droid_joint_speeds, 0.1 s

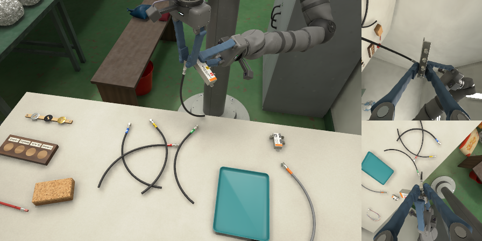R joints 93 9 -70 54 130 -139 -43, 661 -74 296, 3 -3 -100, -65 -76 0, 10. L joints 38 27 -56 104 -47 -20 32, 637 -44 277, 73 -63 25, 8 45 89, 16. Camera 1228 13 753, -61 -13 -78, -16 99 -4

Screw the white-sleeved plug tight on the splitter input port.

[0.00, 0.00, 0.00, 0.00, 0.00, 0.00, 0.00, 1.00, 0.06, 0.03, -0.05, -0.01, -0.08, -0.01, -0.08, 1.00]
